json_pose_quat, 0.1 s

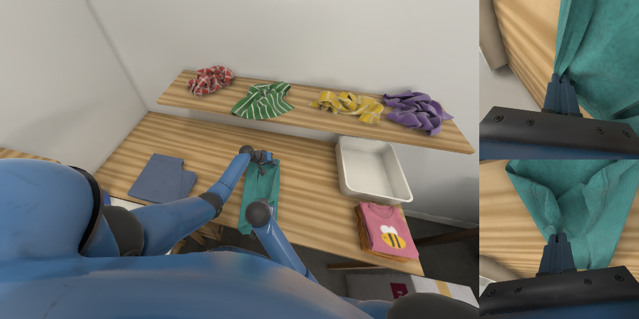R 352 -35 863, 41 -17 -90, 0 98 -18, 2. L 644 -51 810, 34 -68 -65, 0 69 -72, 3. Base. Camera 100 18 1576, 56 14 -82, 24 -97 0
{"right": {"position": [0.352, -0.035, 0.863], "rotation": [0.206, -0.017, 0.974, -0.090], "gripper": 0.002}, "left": {"position": [0.644, -0.051, 0.810], "rotation": [0.158, -0.067, 0.906, -0.386], "gripper": 0.003}, "base": [0.000, 0.000, 0.000]}

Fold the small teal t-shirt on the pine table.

{"right": {"position": [0.351, -0.022, 0.848], "rotation": [0.206, -0.018, 0.974, -0.089], "gripper": 0.004}, "left": {"rotation": [0.159, -0.067, 0.904, -0.390], "gripper": 0.004}}
